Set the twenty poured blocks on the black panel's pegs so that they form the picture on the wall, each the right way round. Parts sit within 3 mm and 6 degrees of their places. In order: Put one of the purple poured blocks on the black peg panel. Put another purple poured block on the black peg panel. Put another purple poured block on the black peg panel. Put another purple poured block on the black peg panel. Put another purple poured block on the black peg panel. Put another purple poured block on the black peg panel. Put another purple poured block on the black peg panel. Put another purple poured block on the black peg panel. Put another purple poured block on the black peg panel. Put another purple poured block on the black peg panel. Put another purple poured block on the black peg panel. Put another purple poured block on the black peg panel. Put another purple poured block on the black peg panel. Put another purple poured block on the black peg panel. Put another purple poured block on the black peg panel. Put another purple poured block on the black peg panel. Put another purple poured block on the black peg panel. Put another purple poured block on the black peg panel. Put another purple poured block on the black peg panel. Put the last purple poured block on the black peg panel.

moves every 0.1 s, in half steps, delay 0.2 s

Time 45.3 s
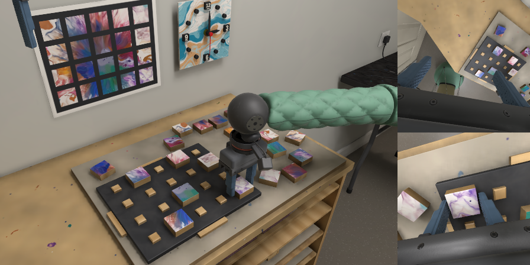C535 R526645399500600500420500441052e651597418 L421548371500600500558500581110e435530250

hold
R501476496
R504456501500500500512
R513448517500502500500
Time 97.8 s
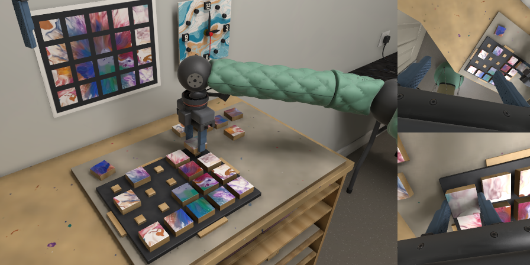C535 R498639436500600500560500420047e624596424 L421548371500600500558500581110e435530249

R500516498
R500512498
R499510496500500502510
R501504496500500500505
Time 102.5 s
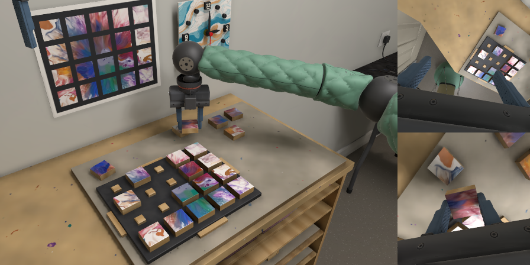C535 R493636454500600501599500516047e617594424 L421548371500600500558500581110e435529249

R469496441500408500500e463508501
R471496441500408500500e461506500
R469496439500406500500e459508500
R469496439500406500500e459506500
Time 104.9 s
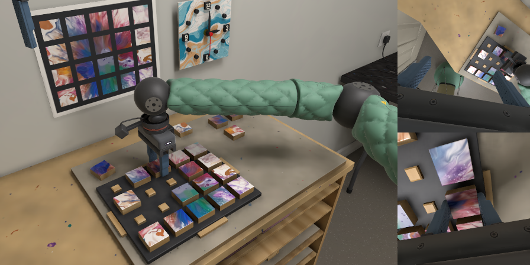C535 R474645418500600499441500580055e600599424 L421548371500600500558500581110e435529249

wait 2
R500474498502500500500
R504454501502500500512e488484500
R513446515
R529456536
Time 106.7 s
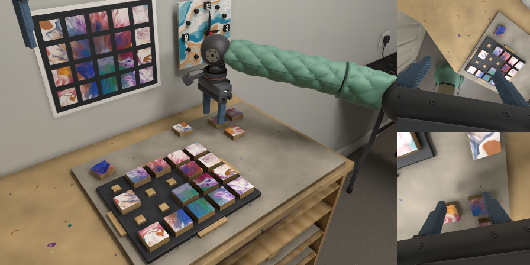C535 R517636474500600500446500584064e633594422 L421548371500600500558500581110e435530249

R552514566e493508503
R535514542
R515508517
hold
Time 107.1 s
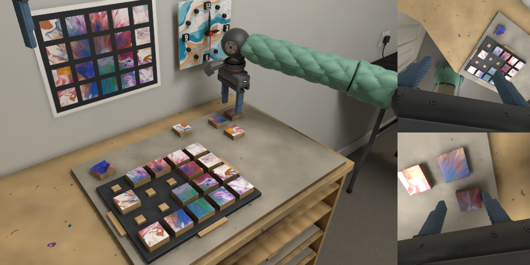C535 R530638491500600500448500586064e637595422 L421548371500600500558500581110e435530249

R499496496
hold
R500500498
R500516498498502500500
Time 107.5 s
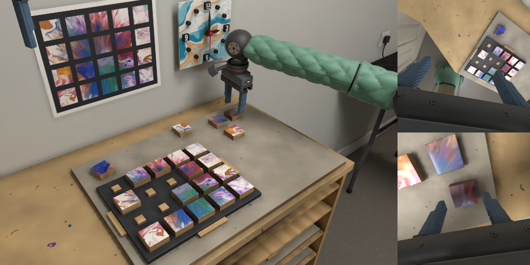C535 R532639493500600501448499586064e637595421 L421548371500600500558500581110e435530249

R498534498
R499538496
R501526496500500500476
R501512496
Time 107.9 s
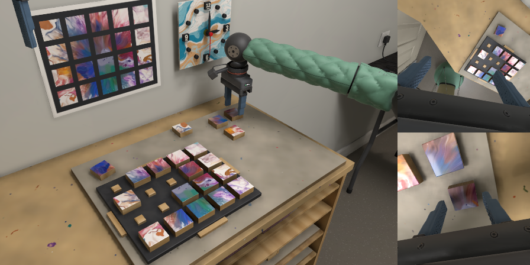C535 R531643493500600500449500586064e637596422 L421548371500600500558500581110e435530249

hold
hold
hold
hold
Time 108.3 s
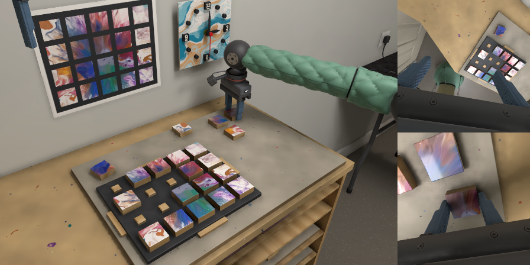C535 R531648493500600500449500586047e637598421 L421548371500600500558500581110e435530249

R500492498
R500472498500500500504
R499450494
R492440478502508500500
R480446457500518498500e481488504
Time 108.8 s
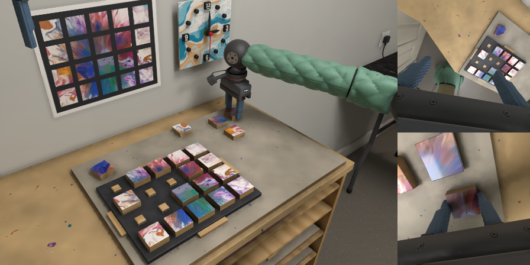C535 R531645493500600499449500586047e637597422 L421548371500600500558500581110e435530249

R462460427500534500500e479492504
R446478402500546500500e477500504
R439492386500554500500e475506505
R438494383498554500500e468506506
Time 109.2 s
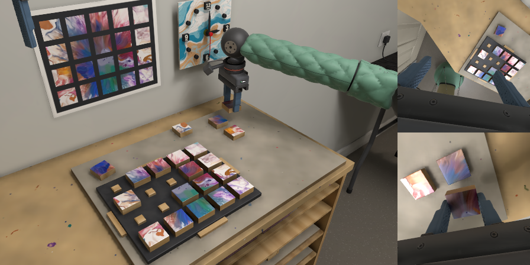C535 R526636483500600500464500593047e637594422 L421548371500600500558500581110e435530249

R438496382498556500500e464506507
R438496382500556500500e460506506
R438496382500556500500e454506507
R436496379498556502500e447506508
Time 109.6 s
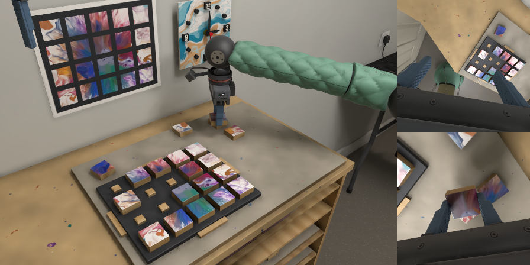C535 R514635463501600500498500600047e634595422 L421548371500600500558500581110e435530249

R440496384498554502500e444506507
R438496383500554500500e437504508
R438498383500556500500e431504507
R440498384500556500500e428506504
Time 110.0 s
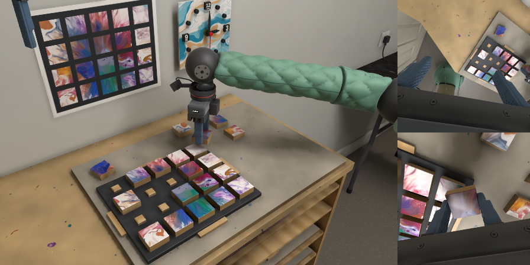C535 R502635439500600500536500593047e626595423 L421548371500600500558500581110e435530249

R444502391498552502500e428506504
R448506402500546502500
R464510427500534500500
R475512450500524500500
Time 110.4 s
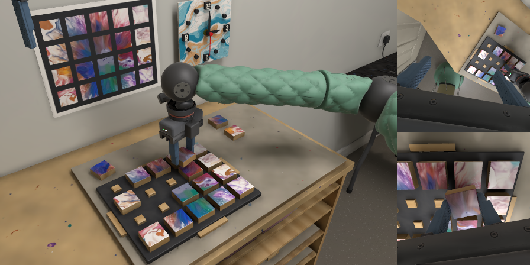C535 R489636416500600500568500573047e614595424 L421548371500600500558500581110e435530249

R490506478
R498500491
hold
hold
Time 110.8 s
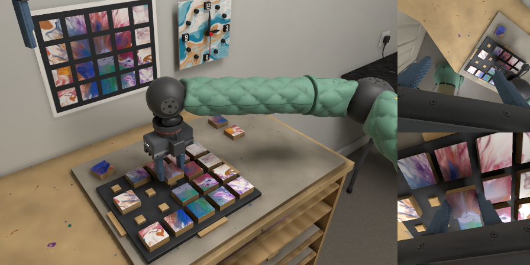C535 R483639406500600500580500559047e607596424 L421548371500600500558500581110e435529250

R500508498
R500518498
R502524498
R502518498
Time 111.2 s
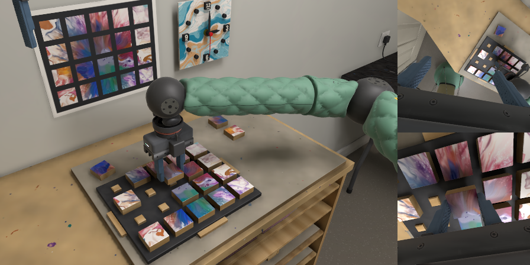C535 R483640406500600500580500560047e607597424 L421548371500600500558500581110e435530249

R501514496
R501508496500500500510
R501504496500500500505
hold
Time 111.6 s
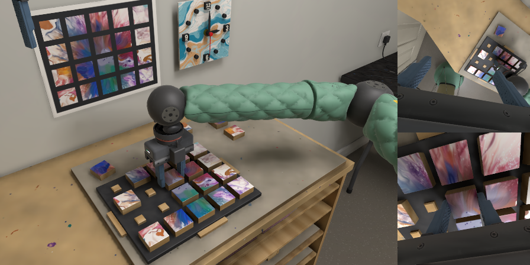C535 R483644406500600500580500560047e608598424 L421548371500600500558500581110e435530249

hold
hold
R500496498
hold
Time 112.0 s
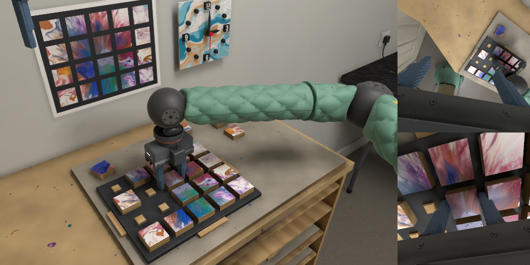C535 R483645406500600500580500559052e608598424 L421548371500600500558500581110e435530249

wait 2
R501476496
R502454500500498500512
R507446516502490500500
R517454536502478500500
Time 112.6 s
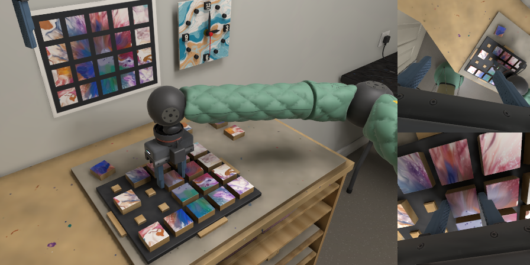C535 R483641406500600500580500560052e608597424 L421548371500600500558500581110e435530249

R533472568500460500500e526490501
R545488593500444500500e539496500
R550496608500436500500e541502498
R551496612500432500500e537504497
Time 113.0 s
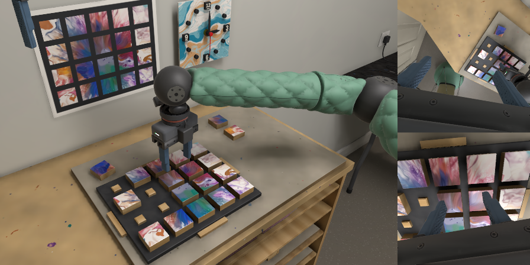C535 R488635416500600500567500574064e612595424 L421548371500600500558500581110e435529249

R549496610502434500500e531504498
R550496608502434500500e525504497
R552496608502434500500e521504498
R552494608502434500500e512504500
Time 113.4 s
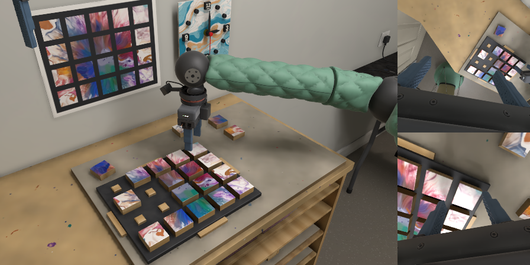C535 R498636439500600500525500597064e622595424 L421548371500600500558500581110e435530249

R551496610502432500500e506504499
R549498610502432500500e500504500
R547504601502438500500e494506501
R542508588502444498500e487506504
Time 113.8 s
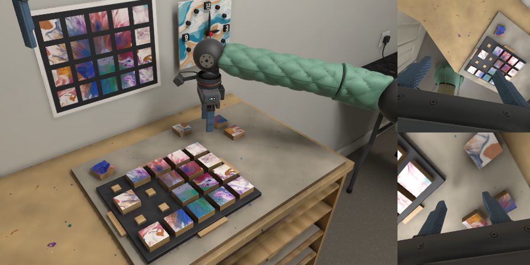C535 R509636462499600500478500598064e629595423 L421548371500600500558500581110e435530249

R531514567502458498500e483508503
R520514543502472500500e483508503
R509508516502486500500
R504500503
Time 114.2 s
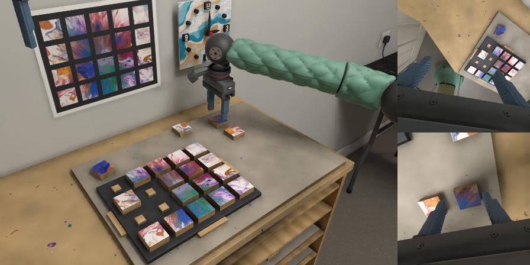C535 R517639480500600500445500583064e630595423 L421548371500600500558500581110e435530249

hold
hold
R500516498
R500534498498502500500
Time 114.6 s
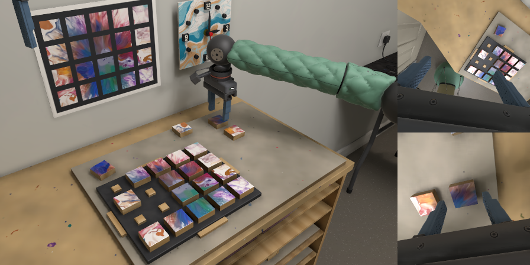C535 R517639481500600500443500582064e631595423 L421548371500600500558500581110e435530249

R500540498
R501528496500500500476
R501512496
hold
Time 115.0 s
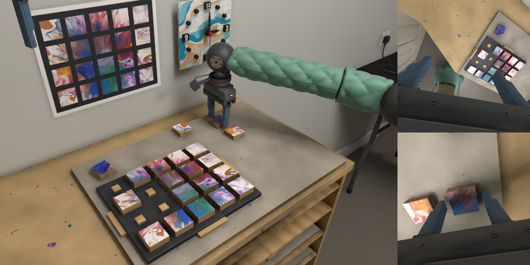C535 R517646481500600499443501582064e630597423 L421548371500600500558500581110e435530249

hold
R501492496
R500472498
R499452496
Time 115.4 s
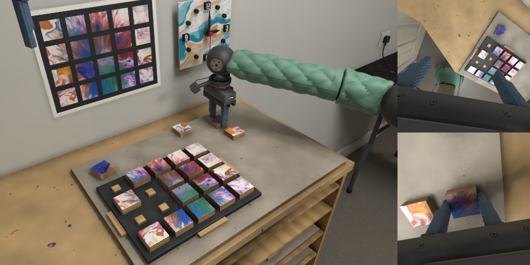C535 R517647481500600500443500582047e631598423 L421548371500600500558500581110e435530249

R490440480500500500504
R480444457
R462460427e470492506
R450480404e466496505
